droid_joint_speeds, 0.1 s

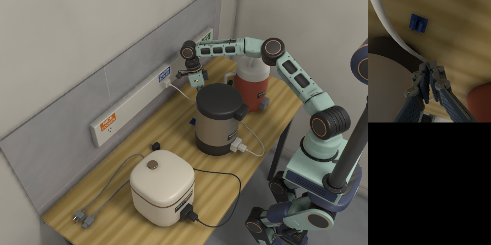R joints 28 70 67 62 -50 99 -6, 565 13 95, -37 4 -93, 51 -82 -24, 3. Torso joints 316. Base. Camera -53 1076 1273, 39 -56 -73, -82 -57 1

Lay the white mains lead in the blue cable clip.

[-0.02, 0.04, 0.02, -0.01, -0.04, -0.16, 0.59, 1.00, 0.005, 0.000, 0.000, 0.00]
